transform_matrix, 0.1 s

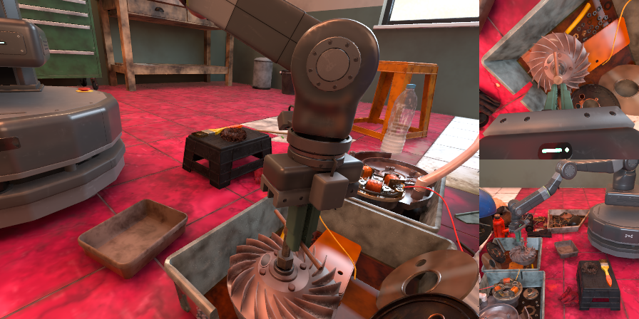R 684 394 152, 0 -1 -100, 25 97 -1, 6. Camera 856 171 378, -76 52 -39, 55 84 5
matrix: -0.967 0.255 -0.003 0.684 0.255 0.967 -0.006 0.394 0.001 -0.006 -1.000 0.152; gripper: 0.006

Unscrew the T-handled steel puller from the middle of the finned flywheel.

matrix: -0.977 -0.212 0.000 0.685 -0.212 0.977 0.001 0.407 0.000 0.001 -1.000 0.153
